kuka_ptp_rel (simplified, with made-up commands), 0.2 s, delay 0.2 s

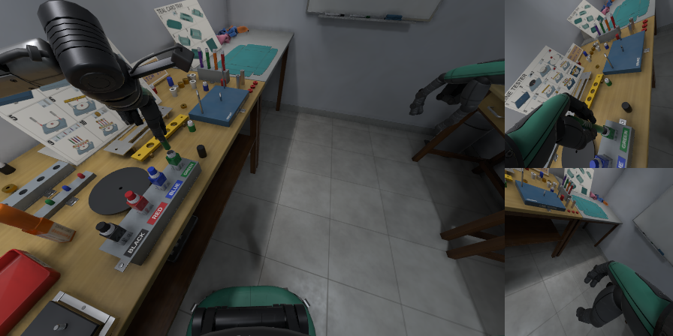R joints 98 93 -71 108 93 -68 4, 491 -423 201, 0 0 -100, 98 20 0, 47, tips 15 16 125, 24 77 125, 6 78 125, -9 41 66, -21 39 60. L joints 105 60 -82 128 61 -99 89, 483 203 169, 0 0 -100, -90 -44 0, 7, tips 15 -36 124, 23 -57 125, 6 -60 125, -10 -43 56, -22 -42 51. Torso joints 188. Base. Camera 167 -3 427, 63 -2 -78, -3 -100 1

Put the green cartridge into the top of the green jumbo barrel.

R: GRIP(46.7)
L: PTP_REL {A1 -0.43, A2 -0.95, A3 -0.61, A4 -0.70, A5 -0.42, A6 -0.59, A7 -0.21}
L: GRIP(0.0)
